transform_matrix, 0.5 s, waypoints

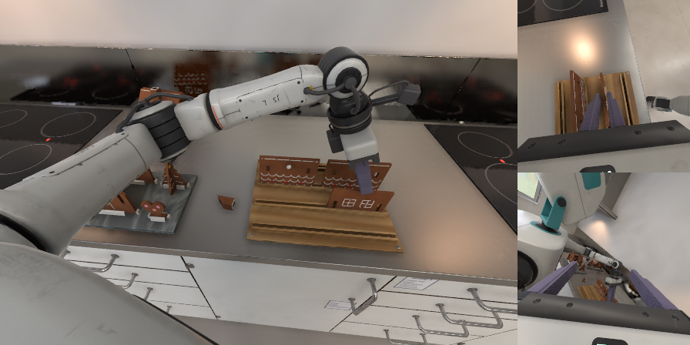R 234 -238 414, 36 93 -7, 88 -32 35, 128. L 534 -40 103, 15 -41 -90, -94 -34 1, 17. Base. Head 25 44. Camera 144 35 454, 64 31 -70, 43 -90 0
right matrix: -0.304 0.880 0.365 0.234 0.190 -0.319 0.929 -0.238 0.933 0.352 -0.070 0.414; gripper: 0.128
left matrix: 0.312 -0.939 0.145 0.534 -0.845 -0.344 -0.410 -0.040 0.435 0.005 -0.901 0.103; gripper: 0.017
base: 0.000 0.000 0.000
head: 0.443 0.777

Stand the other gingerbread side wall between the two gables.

right matrix: -0.304 0.880 0.364 0.234 0.190 -0.319 0.929 -0.238 0.933 0.352 -0.070 0.414
left matrix: 0.313 -0.938 0.147 0.541 -0.844 -0.346 -0.410 -0.056 0.436 0.005 -0.900 0.068
head: 0.442 0.775
